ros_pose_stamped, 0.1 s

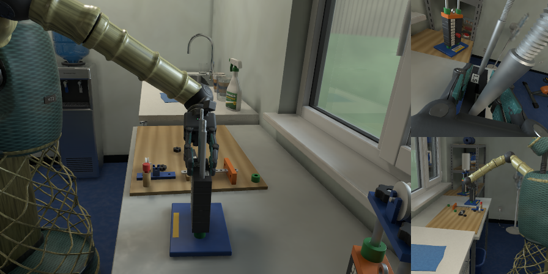R 901 -345 187, 30 -84 -45, -94 -34 0, 40. Base. Camera 1065 -972 494, -23 91 -35, 97 26 4
pose: {position: {x: 0.9015, y: -0.3449, z: 0.1872}, orientation: {x: 0.697, y: -0.489, z: 0.428, w: 0.303}}
gripper: {position: 0.0397}
base: {forward: 0.0000, left: 0.0000, turn_left: 0.000}

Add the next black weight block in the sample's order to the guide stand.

pose: {position: {x: 0.9013, y: -0.3444, z: 0.1894}, orientation: {x: 0.697, y: -0.489, z: 0.428, w: 0.303}}
gripper: {position: 0.0279}
